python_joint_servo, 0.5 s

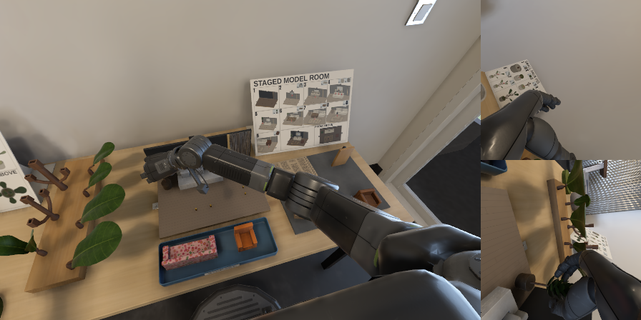R joints 48 5 -61 71 57 -42 -73, 535 138 95, 63 19 -75, -28 96 1, 34, tips 14 22 124, 25 71 125, 6 70 125, -10 43 56, -22 42 51. L joints -26 12 74 129 103 -51 44, 249 485 377, 81 -57 13, -57 -82 -3, 96, tips 15 12 123, 21 -106 124, 4 -106 125, -13 -107 122, -28 -104 102. Torso joints 370. Base. Head -14 50. Camera 65 -16 664, 62 -16 -77, -25 -97 0
right.servo_j([0.835, 0.084, -1.071, 1.239, 0.992, -0.729, -1.273])
right.gripper.move(0.034)
right.move_thumb(0.014, 0.022, 0.124)
right.move_index(0.025, 0.071, 0.125)
right.move_middle(0.006, 0.070, 0.125)
right.move_ring(-0.010, 0.043, 0.056)
right.move_little(-0.022, 0.042, 0.051)
left.servo_j([-0.460, 0.203, 1.288, 2.245, 1.803, -0.892, 0.766])
left.gripper.move(0.096)
left.move_thumb(0.015, 0.012, 0.123)
left.move_index(0.021, -0.106, 0.124)
left.move_middle(0.004, -0.106, 0.125)
left.move_ring(-0.013, -0.107, 0.122)
left.move_little(-0.028, -0.104, 0.102)
torso.move(0.370)
base.move(0.000, 0.000, 0.000)
head.move(-0.250, 0.879)

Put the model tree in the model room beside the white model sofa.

right.servo_j([0.832, 0.082, -1.073, 1.230, 0.994, -0.722, -1.281])
right.gripper.move(0.033)
right.move_thumb(0.014, 0.021, 0.124)
right.move_index(0.025, 0.071, 0.126)
right.move_middle(0.006, 0.071, 0.125)
right.move_little(-0.021, 0.041, 0.051)
